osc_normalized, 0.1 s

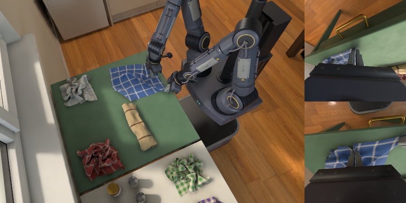R 353 -195 817, 14 0 -99, 3 100 0, 2. L 323 -63 822, 39 -27 -88, 57 82 0, 3. Base. Camera 651 490 1867, -19 -44 -88, -90 44 -3

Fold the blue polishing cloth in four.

[-0.001, 0.005, -0.005, 0.005, 0.003, 0.000, 0.70, 0.000, 0.000, 0.000, 0.000, 0.000, 0.000, 0.92, 0.000, 0.000, 0.000]
